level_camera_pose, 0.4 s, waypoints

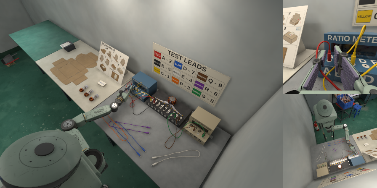R -152 1031 937, 48 1 88, 88 0 -48, 22. Base. Camera 1122, -3 77 64, 100 4 0
R462758484548501588588500452022 B500500500

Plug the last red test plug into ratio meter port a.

R454754473515527595599499485022
